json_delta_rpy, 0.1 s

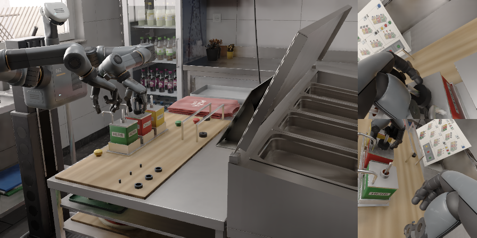R 528 -280 233, -2 -2 -100, 58 81 -3, 36, tips 17 21 124, 26 73 125, 6 73 125, -13 40 66. L 506 -23 158, 0 -1 -100, -97 -22 1, 27, tips 17 -16 124, 26 -76 125, 6 -44 75, -13 -40 66. Base. Camera 1390 -1450 649, -41 86 -31, 90 43 -2

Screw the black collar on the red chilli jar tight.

{"left": {"rotation": {"roll": 0.3, "pitch": 0.1, "yaw": 0.1}, "grip": 0.29}}
